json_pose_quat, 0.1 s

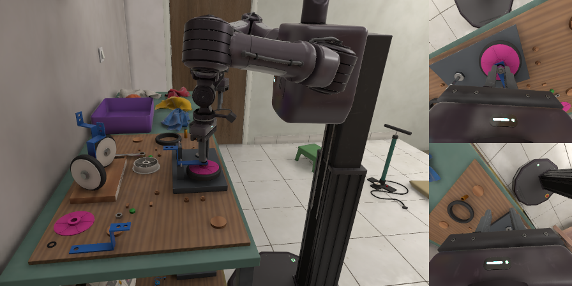R 335 -262 184, 0 0 -100, -89 45 0, 41. L 366 51 107, 0 0 -100, 34 94 0, 16. Base. Camera 343 912 531, -1 -92 -40, -100 0 2
{"right": {"position": [0.335, -0.262, 0.184], "rotation": [0.000, -0.525, 0.851, 0.001], "gripper": 0.041}, "left": {"position": [0.366, 0.051, 0.107], "rotation": [0.001, -0.171, -0.985, -0.001], "gripper": 0.016}, "base": [0.000, 0.000, 0.000]}

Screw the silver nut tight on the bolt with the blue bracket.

{"right": {"position": [0.335, -0.261, 0.184]}, "left": {"position": [0.366, 0.051, 0.106], "rotation": [0.002, -0.230, -0.973, -0.001], "gripper": 0.000}}
